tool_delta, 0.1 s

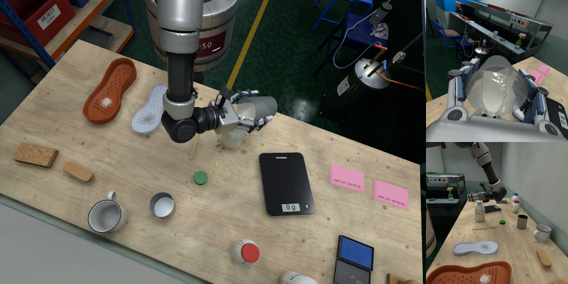R 188 559 354, 89 26 38, 40 0 -92, 81. Camera 1650, 9 92 39, 100 -9 0

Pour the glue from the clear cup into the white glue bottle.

R501500500500502499498
